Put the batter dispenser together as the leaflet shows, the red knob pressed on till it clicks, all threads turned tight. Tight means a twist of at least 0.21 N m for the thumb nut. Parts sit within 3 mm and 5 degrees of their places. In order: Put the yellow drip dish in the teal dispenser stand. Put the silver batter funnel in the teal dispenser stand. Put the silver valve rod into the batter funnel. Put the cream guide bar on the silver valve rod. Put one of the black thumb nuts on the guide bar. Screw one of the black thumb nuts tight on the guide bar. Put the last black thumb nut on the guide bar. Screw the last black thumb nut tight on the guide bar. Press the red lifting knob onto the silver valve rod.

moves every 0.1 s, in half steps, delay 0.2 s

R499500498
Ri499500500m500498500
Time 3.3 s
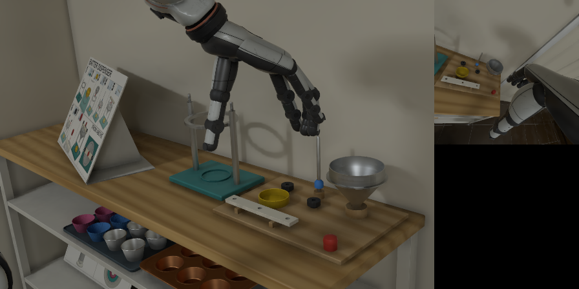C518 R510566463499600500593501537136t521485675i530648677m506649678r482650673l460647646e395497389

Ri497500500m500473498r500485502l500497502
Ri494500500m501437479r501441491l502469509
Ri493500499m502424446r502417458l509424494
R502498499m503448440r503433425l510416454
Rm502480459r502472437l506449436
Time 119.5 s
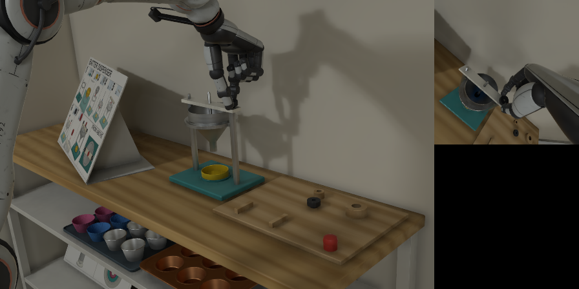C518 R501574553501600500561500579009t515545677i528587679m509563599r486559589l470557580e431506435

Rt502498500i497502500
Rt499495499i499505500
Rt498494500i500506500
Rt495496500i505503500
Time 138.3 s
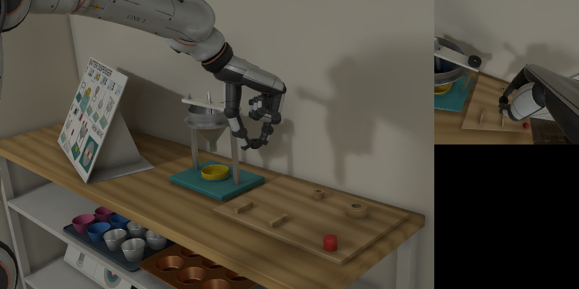C518 R508585523501600499588499548011t521543677i522586678m510564590r486560580l469560572e423499419

R431442552500468503500
R431442557501468504500
R430442560501468504500
R433444561501468502500
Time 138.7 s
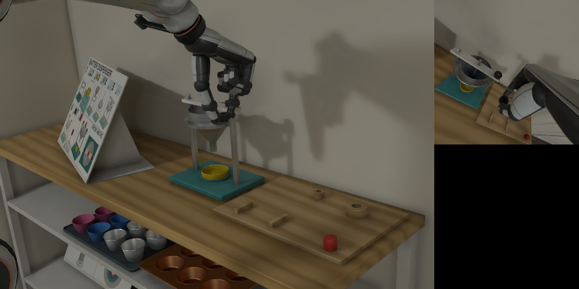C518 R493572534501600499574500567011t522543677i522586678m510564590r486560580l469560572e420498419

R437448562501468502500
R445458566502468503500
R470480575502468503500
R493502582501470502500
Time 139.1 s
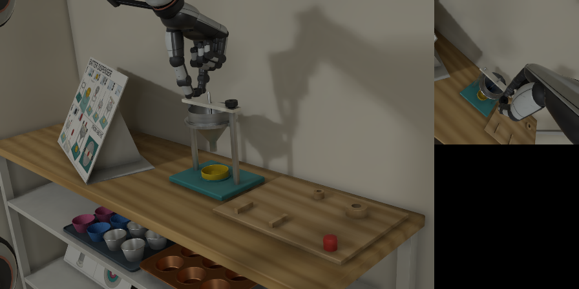C518 R480561548501600499556500583011t522543677i522586678m510564590r486560580l469560572e421500424

R511520588501472502500
R519526585502472503500
R516526569502480503500
R510518548504488502500
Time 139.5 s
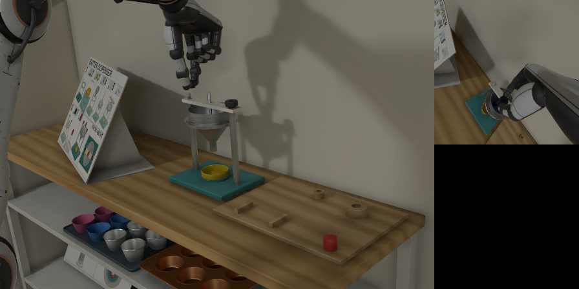C518 R480564566501600498536502593011t522543677i522586678m510564590r486560580l469560572e429509441

R501508527
R500502513
R498498504
hold
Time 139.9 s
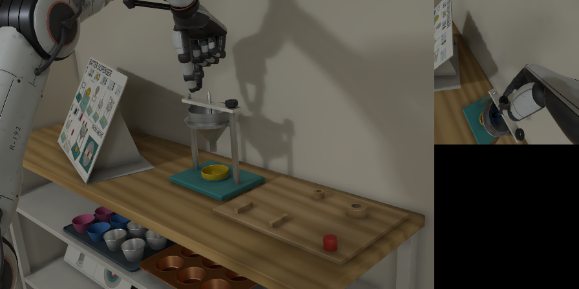C518 R481567574500600499531501595011t522543677i522586678m510564590r486560580l469560572e432514448

hold
R499498498502500499500
hold
hold
hold
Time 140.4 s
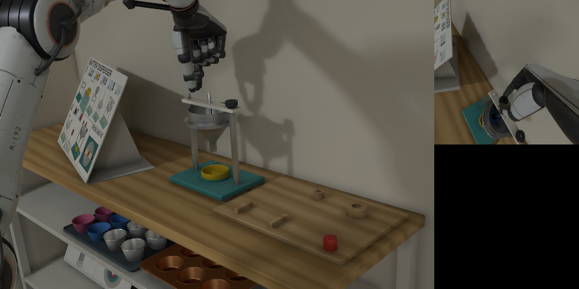C518 R481567574500600500531500595011t522543677i522586678m510564590r486560580l469560572e432514448

hold
R499498496
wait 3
R496498501
R491500507
R484504518
R480504523
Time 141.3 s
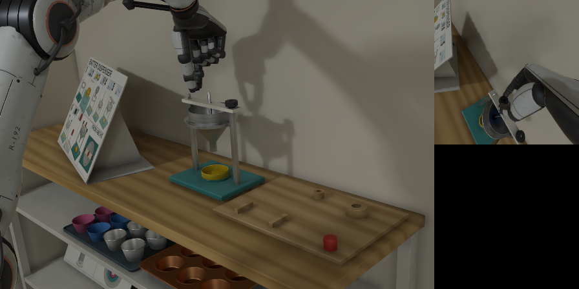C518 R481567575500600500531500595011t522543677i522586678m510564590r486560580l469560572e432514448

R479506522500498500500
R482506516
R489506509
R495502504
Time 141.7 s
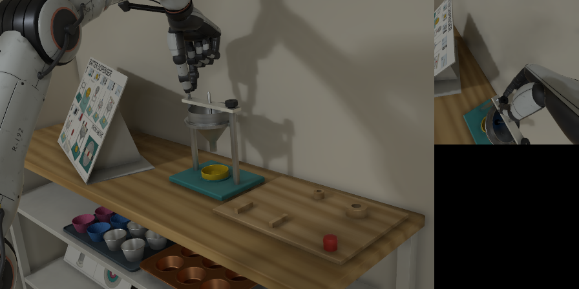C518 R477569580500600499530501595011t522543677i522586678m510564590r486560580l469560572e431517453

hold
hold
R499498496
hold
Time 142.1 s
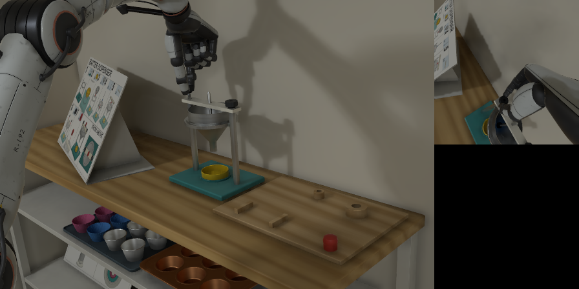C518 R476570581500600499530500595011t522543677i522586678m510564590r486560580l469560572e431518453

hold
R499500496
R499502496
R499504496
R498504497
R498504497
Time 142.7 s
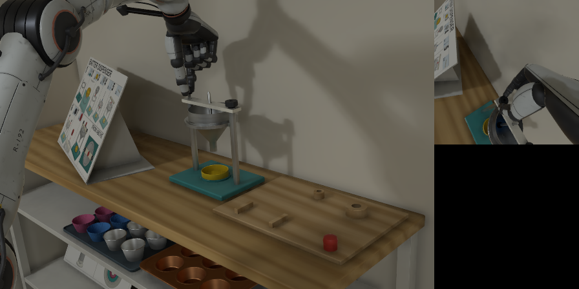C518 R476571581500600500530500595011t522543677i522586678m510564590r486560580l469560572e431517453

hold
hold
R499498496
R499498496
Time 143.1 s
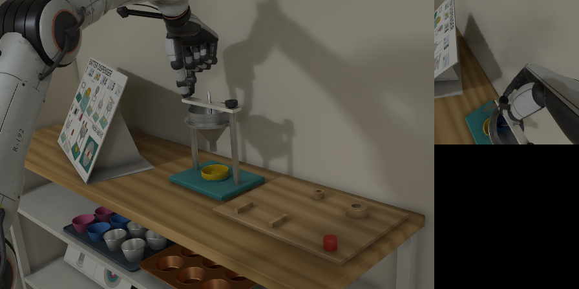C518 R476572581500600500530500595011t522543677i522586678m510564590r486560580l469560572e431517453

R499500496
R498502497
hold
hold
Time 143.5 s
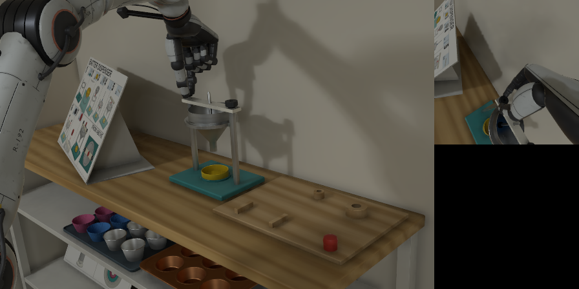C518 R476572581500600500530500595010t522543677i522587678m510564590r486560580l469560572e431517452

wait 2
Rt501512497i502488497m500500501r500500501l500500501
Rt500499500i500502500m500500503r500499502l500499502
Rt499495500i501505500m500499504r500499503l501499503
Rt494496500i506503500m500500504r500499503l501499503
Rt487501500i512498500m500500503r500500503
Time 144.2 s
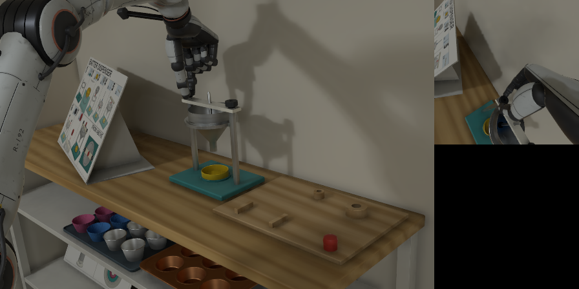C518 R476573581500600500530500595012t521543677i522589679m510563592r486560581l468559574e431517452

R500498497t483507500i515493500m500500503r500500503l500500502
Rt486509500i512492500
Rt496510500i504491499m500500502l501500501
Rt507512499i497488497r500499501l501500501
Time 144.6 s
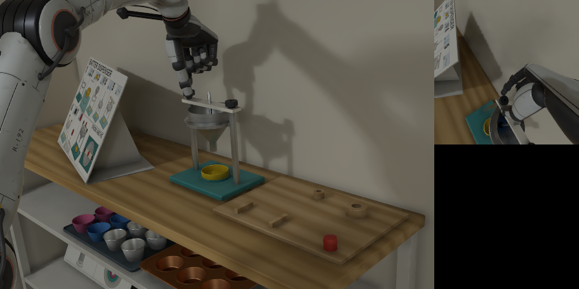C518 R476573581500600500530500595009t505544677i537586679m510563596r486559585l469558577e431517452

Rt512515498i493485495m500500501r500499502
Rt514509499i494489496m500500501l500500501
hold
Rt514509498i494490496m500500501
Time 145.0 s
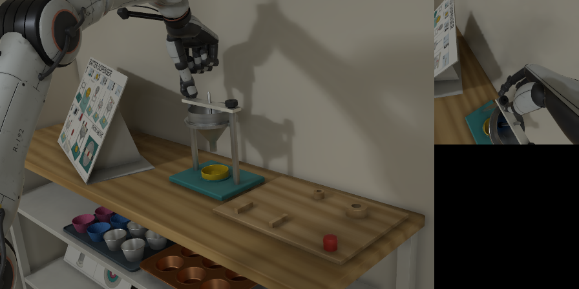C518 R476573581500600499530500595000t505552677i538579678m510563597r486558587l469558578e431517452

Rt514510498i493489496
Rt515511497i493489495l501500501
Rt515513496i493488495
Rt515514495i493487494
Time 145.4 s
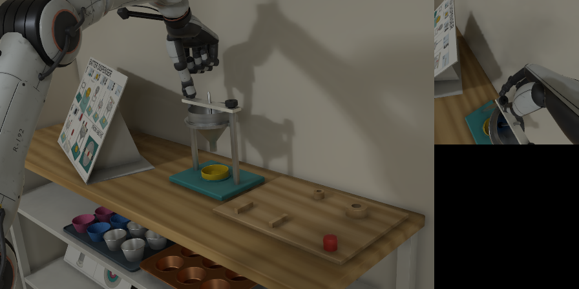C518 R476573581500600500530500595004t508547677i534583679m510563599r486558588l469558579e431517452

Rt514516495i494486495m500500501
Rt513517495r500500501
Rt505500500i497500500
Rt503498499i499503499
